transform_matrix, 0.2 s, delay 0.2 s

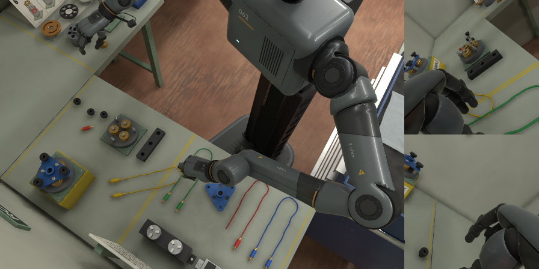R 448 -483 1074, 37 -10 -93, 93 -5 37, 23, tips 16 19 124, 26 74 125, 6 44 75, -13 40 66. L 421 88 968, 8 -2 -100, -44 90 -5, 39, tips 17 -20 123, 26 -75 125, 6 -76 125, -13 -40 66. Camera 598 357 2023, -24 -32 -92, -78 62 -1
right matrix: 0.081 0.926 0.368 0.448 0.994 -0.049 -0.096 -0.483 -0.071 0.373 -0.925 1.074; gripper: 0.023; thumb: 0.016 0.019 0.124; index: 0.026 0.074 0.125; middle: 0.006 0.044 0.075; ring: -0.013 0.040 0.066
left matrix: -0.894 -0.441 0.079 0.421 -0.444 0.896 -0.015 0.088 -0.064 -0.049 -0.997 0.968; gripper: 0.039; thumb: 0.017 -0.020 0.123; index: 0.026 -0.075 0.125; middle: 0.006 -0.076 0.125; ring: -0.013 -0.040 0.066

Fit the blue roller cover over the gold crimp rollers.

right matrix: 0.082 0.926 0.367 0.448 0.994 -0.049 -0.097 -0.483 -0.072 0.373 -0.925 1.074; gripper: 0.024; thumb: 0.017 0.019 0.124; middle: 0.006 0.044 0.074
left matrix: -0.819 -0.573 0.015 0.390 -0.573 0.819 0.003 0.171 -0.014 -0.006 -1.000 0.944; gripper: 0.041; thumb: 0.017 -0.018 0.123; index: 0.026 -0.076 0.124; ring: -0.013 -0.040 0.067
